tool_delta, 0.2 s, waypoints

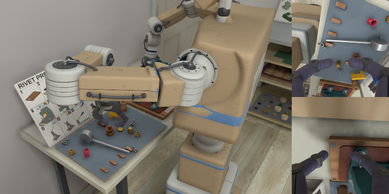R 0 798 1315, -14 97 -19, 80 0 -60, 42, tips 0 -31 146, 0 27 146. L -126 687 830, 5 98 17, -96 0 29, 25, tips 0 21 130, 0 -21 131. Base. Camera 853, 0 56 83, 100 0 0

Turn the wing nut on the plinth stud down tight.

R502519501500500500501t500499500i500500500 L499500500500500500499t500500500i500501500 B500500500
